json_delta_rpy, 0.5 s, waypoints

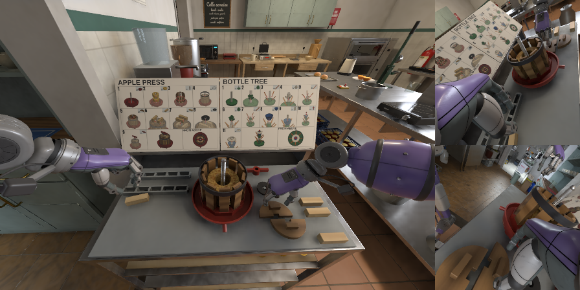R 355 -266 66, 0 1 -100, 17 98 1, 37, tips 15 10 124, 15 81 125, 7 43 74, -10 41 66. L 417 167 198, 0 0 -100, -57 82 0, 22, tips 15 -28 125, 24 -65 125, 7 -66 125, -10 -40 66. Base. Head -12 38. Camera 137 -18 518, 77 -16 -61, -21 -98 0

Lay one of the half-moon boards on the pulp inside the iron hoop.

{"right": {"position": {"x": 0.3, "y": -0.7, "z": -2.7}, "rotation": {"roll": -0.1, "pitch": -0.1, "yaw": 0.0}, "grip": 0.32, "thumb": {"thumb_x": 0.0, "thumb_y": 4.7, "thumb_z": 0.0}, "index": {"index_x": 0.0, "index_y": -3.2, "index_z": 0.0}, "middle": {"middle_x": -1.0, "middle_y": 0.0, "middle_z": 0.0}, "ring": {"ring_x": 0.0, "ring_y": -0.2, "ring_z": 0.5}}, "left": {"position": {"x": 0.0, "y": 0.1, "z": 0.0}, "thumb": {"thumb_x": 0.2, "thumb_y": 0.2, "thumb_z": -0.8}, "index": {"index_x": -0.1, "index_y": 0.4, "index_z": 0.0}, "middle": {"middle_x": 0.0, "middle_y": -0.1, "middle_z": 0.0}, "ring": {"ring_x": 0.0, "ring_y": -0.2, "ring_z": -0.3}}, "base": {"forward": -0.2, "left": -0.1, "turn_left": 0.0}, "head": {"pan": 0.1, "tilt": 0.1}}
